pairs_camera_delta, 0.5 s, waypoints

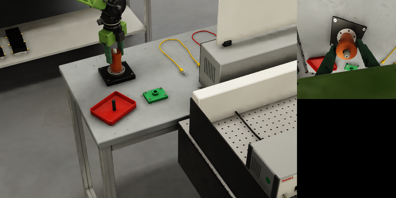R -130 -161 1928, 3 77 64, 59 -53 61, 59. Camera 1191, -3 -77 -64

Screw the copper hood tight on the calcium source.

position x=+0 y=+0 z=+0 rotation rx=-1.4 ry=-34.1 rz=-28.4
